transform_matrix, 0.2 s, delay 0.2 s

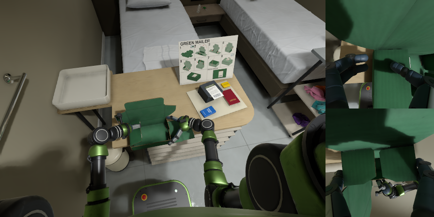R 447 -96 49, -2 91 -40, -100 -2 0, 126, tips 0 -88 138, 12 82 142, -12 86 140. L 485 109 97, 54 -15 -83, -7 -99 14, 44, tips 0 30 128, 12 -31 131, -12 -31 131. Base. Head -10 58. Camera 99 -12 864, 52 -9 -85, -17 -98 0
right matrix: 0.007 -1.000 -0.023 0.447 -0.405 -0.024 0.914 -0.096 -0.914 0.003 -0.405 0.049; gripper: 0.126; thumb: 0.000 -0.088 0.138; index: 0.012 0.082 0.142; middle: -0.012 0.086 0.140
left matrix: 0.839 -0.065 0.540 0.485 0.019 -0.989 -0.149 0.109 0.543 0.135 -0.829 0.097; gripper: 0.044; thumb: 0.000 0.030 0.128; index: 0.012 -0.031 0.131; middle: -0.012 -0.031 0.131
base: 0.000 0.000 0.000
head: -0.175 1.014

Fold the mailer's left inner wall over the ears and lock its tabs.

right matrix: 0.007 -1.000 -0.026 0.447 -0.405 -0.026 0.914 -0.095 -0.914 0.004 -0.405 0.049; thumb: 0.000 -0.085 0.139; index: 0.012 0.081 0.143; middle: -0.012 0.084 0.141
left matrix: 0.812 0.014 0.584 0.484 0.017 -1.000 0.001 0.102 0.584 0.009 -0.812 0.060; gripper: 0.047; thumb: 0.000 0.033 0.129
head: -0.173 1.014
